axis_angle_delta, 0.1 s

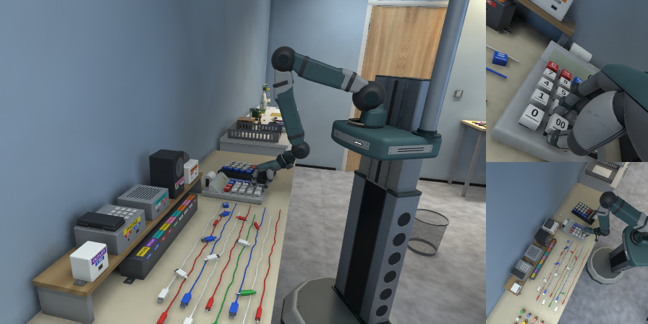R 403 -167 852, 25 1 -97, 76 -63 19, 19, tips 15 27 125, 24 59 126, 7 62 126. Base. Camera 846 963 1373, -29 -90 -32, -96 29 5

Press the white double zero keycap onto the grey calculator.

position: -0.1 0.0 0.0; rotation: -0.49 -0.87 -0.02 1.4; gripper: 0.5; thumb: 0.1 0.1 0.0; index: 0.0 0.0 0.0
base: 0.0 0.0 0.0
